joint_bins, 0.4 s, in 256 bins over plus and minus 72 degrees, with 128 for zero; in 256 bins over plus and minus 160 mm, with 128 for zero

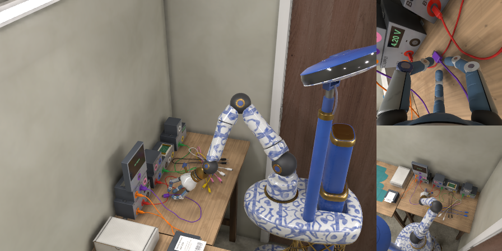R joints 35 43 48 132 29 -38 132, 580 61 871, 74 9 -67, -66 -8 -74, 26, tips 0 -21 146, 18 10 147, -18 10 147. Torso joints 507. Base. Camera 140 1453 2189, 20 -82 -54, -98 -21 -4

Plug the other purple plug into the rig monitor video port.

133 136 129 128 112 124 129 29 128 131 128 126 127 127 131 127 127 128 128 128 128
